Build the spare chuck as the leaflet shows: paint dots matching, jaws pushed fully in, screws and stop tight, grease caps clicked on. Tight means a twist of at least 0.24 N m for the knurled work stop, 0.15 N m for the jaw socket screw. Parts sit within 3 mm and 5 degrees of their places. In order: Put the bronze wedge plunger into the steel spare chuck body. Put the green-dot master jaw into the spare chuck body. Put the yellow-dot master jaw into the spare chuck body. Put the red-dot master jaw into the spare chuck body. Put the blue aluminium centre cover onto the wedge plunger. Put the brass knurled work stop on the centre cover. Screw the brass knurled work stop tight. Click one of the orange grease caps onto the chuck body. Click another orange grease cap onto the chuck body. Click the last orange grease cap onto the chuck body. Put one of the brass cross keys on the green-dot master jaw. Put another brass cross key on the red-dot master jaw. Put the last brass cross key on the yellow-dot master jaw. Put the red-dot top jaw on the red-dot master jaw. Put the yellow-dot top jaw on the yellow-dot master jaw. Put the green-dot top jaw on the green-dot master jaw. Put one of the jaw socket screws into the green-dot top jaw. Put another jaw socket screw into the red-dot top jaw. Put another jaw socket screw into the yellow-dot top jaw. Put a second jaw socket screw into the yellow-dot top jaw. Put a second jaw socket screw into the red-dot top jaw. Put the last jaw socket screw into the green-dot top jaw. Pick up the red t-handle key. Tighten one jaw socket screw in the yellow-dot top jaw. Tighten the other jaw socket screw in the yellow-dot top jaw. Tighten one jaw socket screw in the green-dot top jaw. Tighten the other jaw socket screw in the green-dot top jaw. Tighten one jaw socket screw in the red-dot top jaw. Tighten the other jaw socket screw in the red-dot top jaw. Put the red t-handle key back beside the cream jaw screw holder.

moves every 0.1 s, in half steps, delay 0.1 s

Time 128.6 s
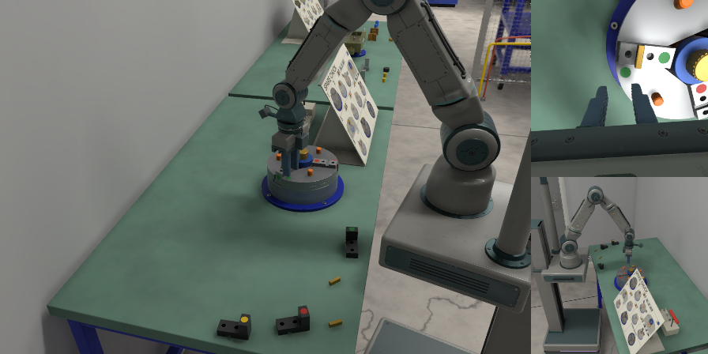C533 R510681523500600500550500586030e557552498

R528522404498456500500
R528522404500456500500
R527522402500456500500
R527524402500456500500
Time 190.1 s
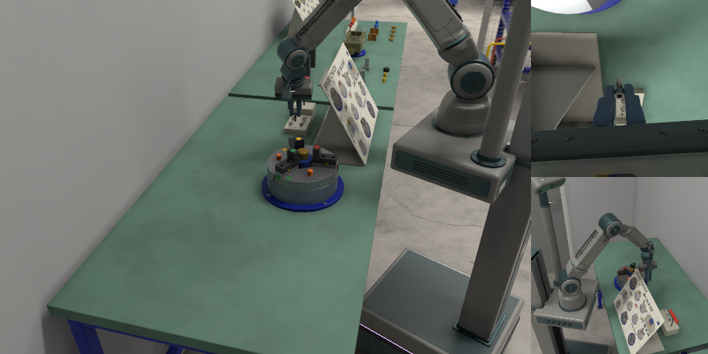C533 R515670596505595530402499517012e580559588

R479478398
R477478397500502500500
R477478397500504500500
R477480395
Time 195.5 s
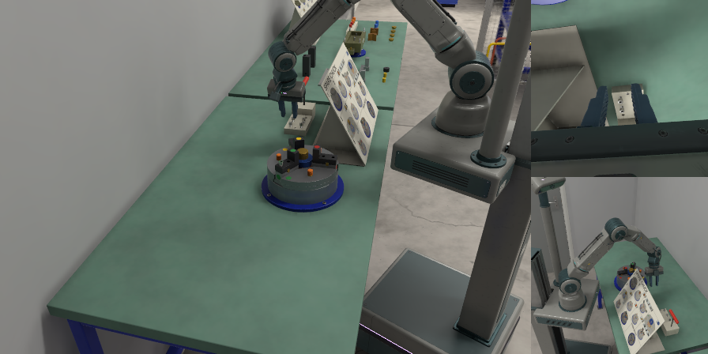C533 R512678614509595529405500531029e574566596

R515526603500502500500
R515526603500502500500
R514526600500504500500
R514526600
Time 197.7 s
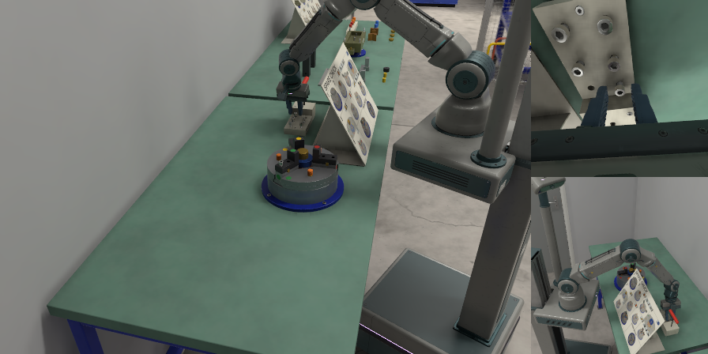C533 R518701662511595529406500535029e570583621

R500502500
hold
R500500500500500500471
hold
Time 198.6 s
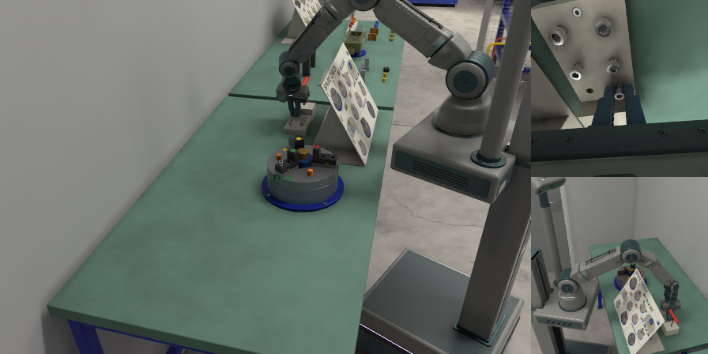C533 R518701662510595529406500535012e570583621

R497460487
R492454473
R486448457
R491442446500502498500
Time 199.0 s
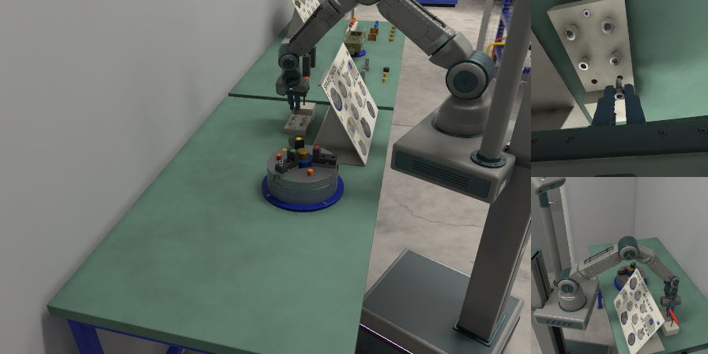C533 R517692658510595529406500535012e573576617

R502432443
R509426438500502500500
R514426429
R515428423498504500500
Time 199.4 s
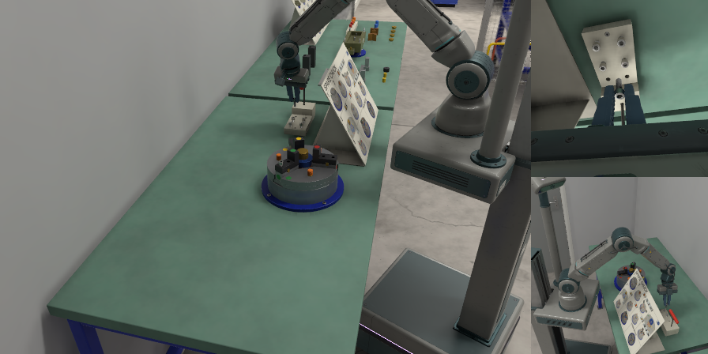C533 R518677645511595529407499536012e579565608

R518428422
R518428422
R516428421500504498500
R516430421
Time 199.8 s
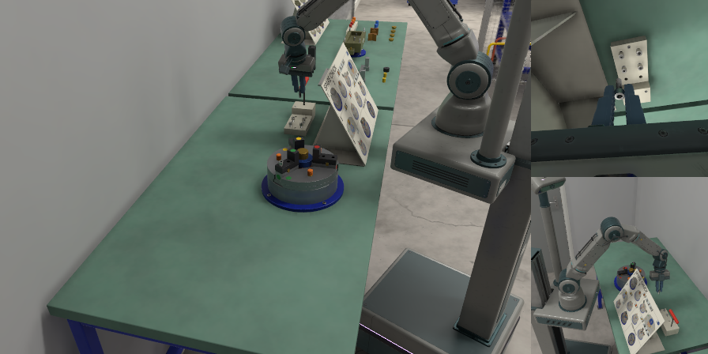C533 R521663630511595528407500537012e586557600

R515430423
R515428423500504500500
R516426421
R516428421
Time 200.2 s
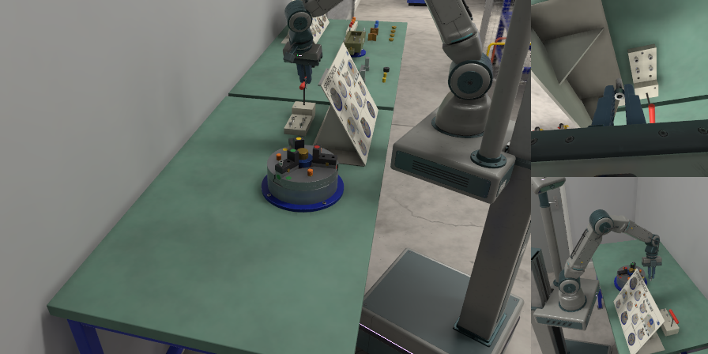C533 R525647613512595529408500539012e595549592

R515428423498502500500
R516436420498504500500
R518452412
R519488410500504498500
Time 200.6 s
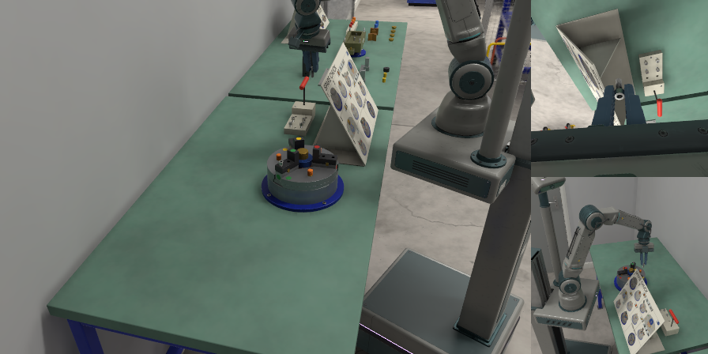C533 R529631593512595528409500541012e605544584

R517530416
R516562420498504500500
R515572423
R515574423500502500500
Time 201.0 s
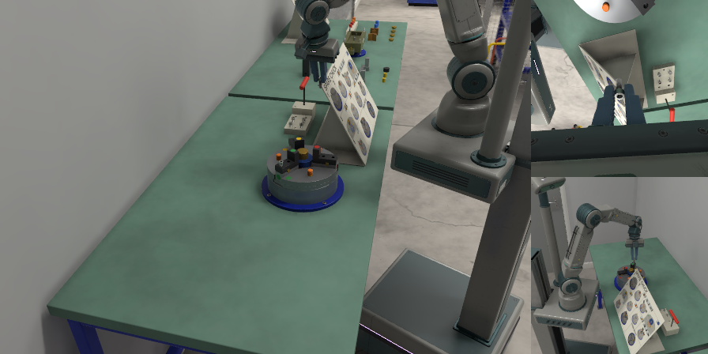C533 R533636577514595528410500544012e603545580

R515574423500502500500
R515574423
R517574426498502500500
R515574432500504500500
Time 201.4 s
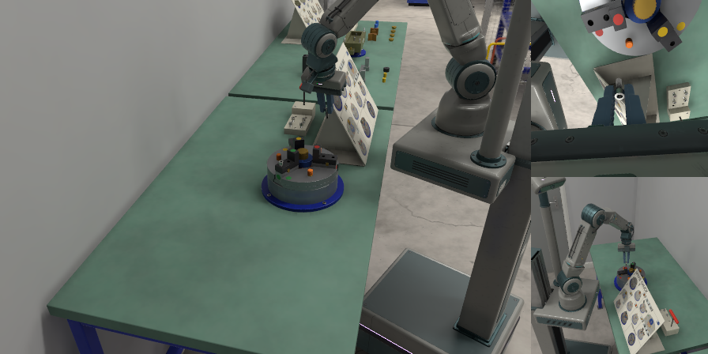C533 R537652560514595528411500545012e595548576

R511572441
R508562459
R505544481
R501524496
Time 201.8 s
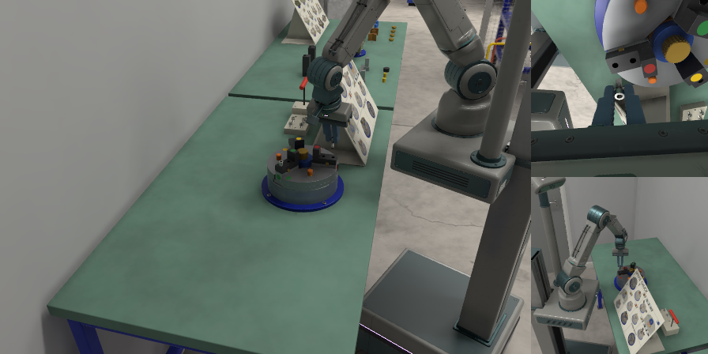C533 R540668547515595528411500546012e586555570

R500510500
hold
hold
R502504500498500501500
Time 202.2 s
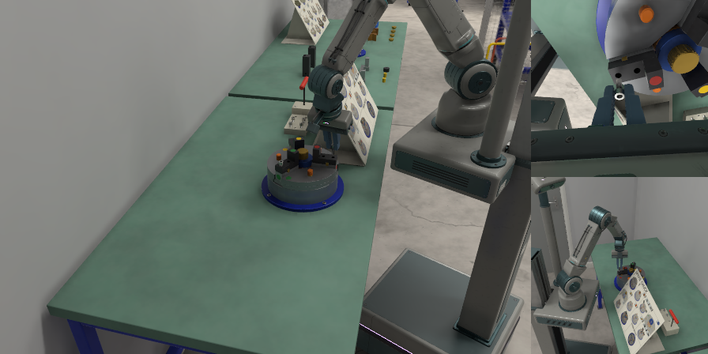C533 R540671547515595527411500546012e584556569

R502510500
R502512500
R500512500
R500512500
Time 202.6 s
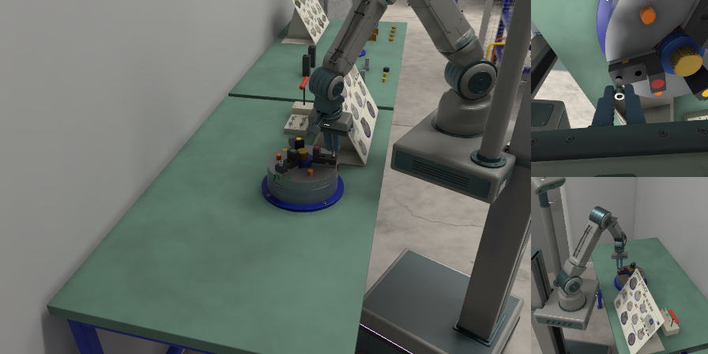C533 R540674547514595526411500546012e583557569

R500510500
hold
hold
hold
R500506500
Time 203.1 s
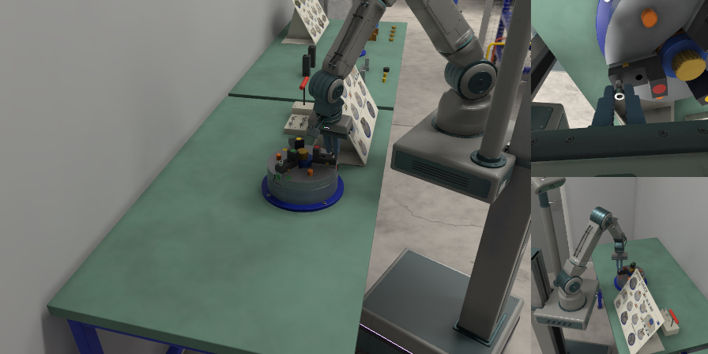C533 R540675547514595526411500546012e582557569

R500514500
R502516500
R502514500
R500508500
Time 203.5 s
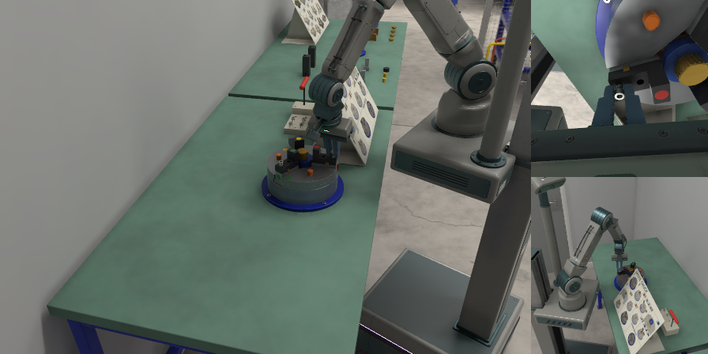C533 R540678547514595527411500546012e581558568

R500504500500500502514
hold
hold
hold
